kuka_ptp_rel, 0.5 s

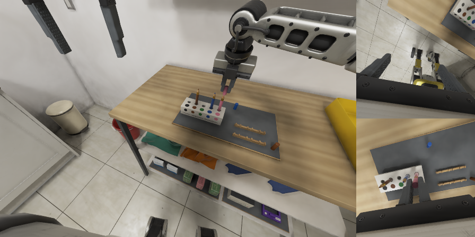R joints 99 23 -91 81 -94 90 -107, 538 -99 162, 20 -6 -98, -27 -96 1, 13. L joints 140 50 -104 104 -53 106 -124, 354 220 339, 0 0 -100, 0 -100 0, 110. Torso joints 407. Base. Camera 119 13 421, 68 11 -73, 16 -99 0

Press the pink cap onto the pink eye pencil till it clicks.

R: PTP_REL {A1 -2.82, A2 0.36, A3 -1.46, A4 0.93, A5 -2.22, A6 -2.86, A7 0.91}
R: GRIP(0.0)
